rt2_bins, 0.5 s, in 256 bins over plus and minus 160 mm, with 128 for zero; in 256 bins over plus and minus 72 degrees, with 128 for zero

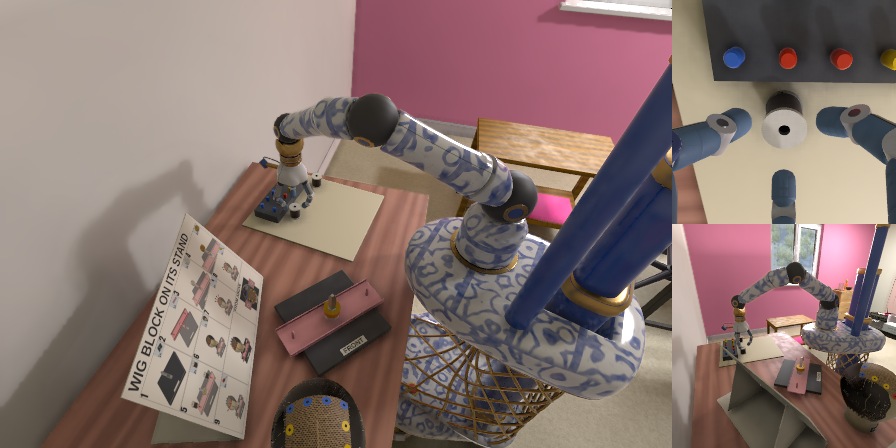R 603 61 71, 0 0 -100, -31 -95 0, 50, tips 0 -33 147, 29 16 147, -28 16 146. Base. Camera 51 697 823, 37 -59 -71, -84 -55 2

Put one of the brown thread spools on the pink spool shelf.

0 128 128 105 128 128 128 165 128 128 128 128 128 128 128 128 128 128 128 128
